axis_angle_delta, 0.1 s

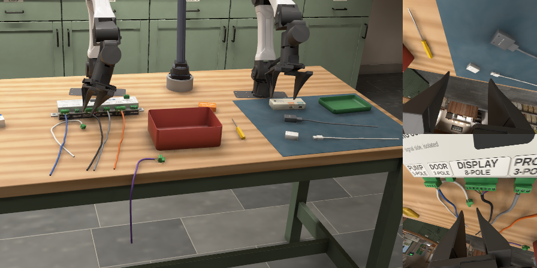R 343 -315 53, 42 -27 -87, -18 91 -37, 25. L 327 304 107, 51 -6 -86, -3 100 -9, 75. Camera 1971 -198 762, -89 13 -43, 12 99 6

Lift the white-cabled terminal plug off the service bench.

right position: 0.5 -0.2 -1.1; rotation: -0.90 -0.41 -0.14 0.9
left position: 0.0 0.0 0.0
